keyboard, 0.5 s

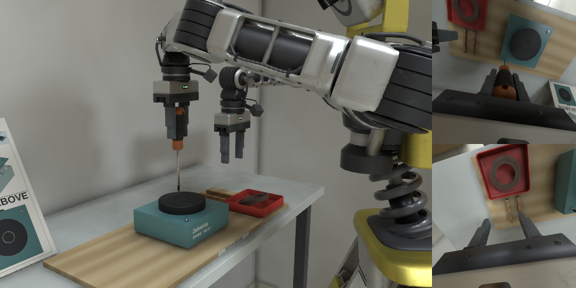R 45 235 1019, 0 100 1, -56 0 -83, 60. L -90 149 894, 0 100 0, -55 0 -84, 33. Base. Camera 368, 0 19 98, 100 0 0

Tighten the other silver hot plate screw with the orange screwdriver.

L> s2 q62 x10
